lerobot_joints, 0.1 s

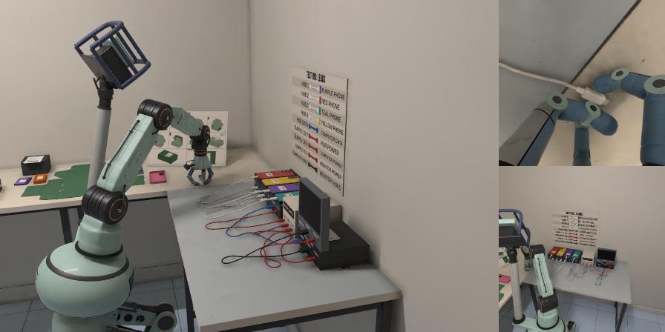R joints -49 27 85 -11 60 -43, 369 405 -1, -1 0 -100, -12 99 0, 32, tips 0 28 102, 19 11 132, -19 11 132. Torso joints 74. Base. Camera 125 -1567 710, 22 93 -30, 97 -24 -2
{"j1.pos": -48.8, "j2.pos": 26.9, "j3.pos": 84.9, "j4.pos": -11.1, "j5.pos": 59.9, "j6.pos": -43.3, "grip.pos": 23, "thumb_x.pos": 0.0, "thumb_y.pos": 28.1, "thumb_z.pos": 102.3, "index_x.pos": 19.1, "index_y.pos": 11.1, "index_z.pos": 132.4, "middle_x.pos": -19.0, "middle_y.pos": 11.0, "middle_z.pos": 132.2, "t1.pos": 73.6, "forward.pos": 0.0, "left.pos": 0.0, "turn_left.pos": 0.0}

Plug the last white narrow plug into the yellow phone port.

{"j1.pos": -48.8, "j2.pos": 26.9, "j3.pos": 84.9, "j4.pos": -11.1, "j5.pos": 60.0, "j6.pos": -43.3, "grip.pos": 15, "thumb_x.pos": 0.0, "thumb_y.pos": 28.0, "thumb_z.pos": 102.3, "index_x.pos": 11.1, "index_y.pos": 6.6, "index_z.pos": 132.9, "middle_x.pos": -11.0, "middle_y.pos": 6.5, "middle_z.pos": 132.7, "t1.pos": 73.6, "forward.pos": 0.0, "left.pos": 0.0, "turn_left.pos": 0.0}
